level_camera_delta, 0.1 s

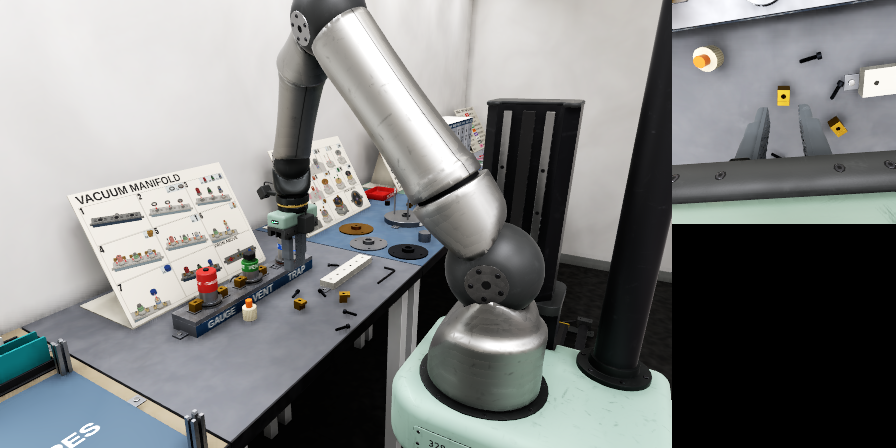R -93 386 906, 0 100 0, 57 0 82, 28. Base. Camera 494, 0 31 95, 100 1 0

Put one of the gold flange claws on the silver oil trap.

R506522494500512500500 B500500500
